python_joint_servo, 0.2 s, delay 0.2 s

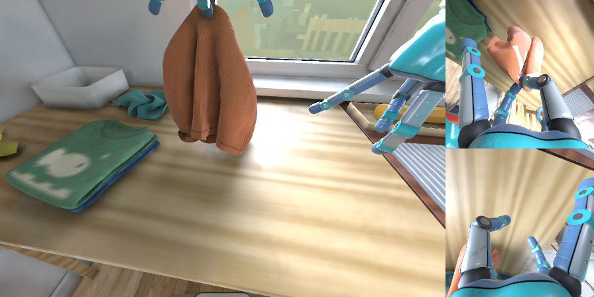R joints 62 61 -62 132 81 -91 -60, 335 -218 126, -1 0 -100, -79 62 1, 44, tips 0 -29 123, 96 0 108, 0 28 123, -92 0 112. L joints 109 30 -88 82 -69 81 60, 463 21 251, 0 0 -100, 98 -20 0, 0, tips 0 8 121, 84 0 118, 0 -5 118, -83 0 119. Torso joints 399. Base. Head 0 42. Camera 161 0 257, 74 0 -67, 0 -100 0
right.servo_j([1.080, 1.072, -1.080, 2.302, 1.405, -1.589, -1.052])
right.gripper.move(0.044)
right.move_thumb(0.000, -0.029, 0.123)
right.move_index(0.096, 0.000, 0.108)
right.move_middle(0.000, 0.028, 0.123)
right.move_ring(-0.092, 0.000, 0.112)
left.servo_j([1.905, 0.523, -1.541, 1.437, -1.200, 1.421, 1.048])
left.gripper.move(0.000)
left.move_thumb(0.000, 0.008, 0.121)
left.move_index(0.084, 0.000, 0.118)
left.move_middle(0.000, -0.005, 0.118)
left.move_ring(-0.083, 0.000, 0.119)
torso.move(0.399)
base.move(0.000, 0.000, 0.000)
head.move(0.002, 0.734)

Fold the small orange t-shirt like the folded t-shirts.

right.gripper.move(0.043)
right.move_thumb(0.000, -0.028, 0.123)
right.move_ring(-0.095, 0.000, 0.109)
left.move_thumb(0.000, -0.017, 0.101)
left.move_middle(0.000, 0.025, 0.090)
left.move_ring(-0.085, 0.000, 0.117)
head.move(0.000, 0.734)
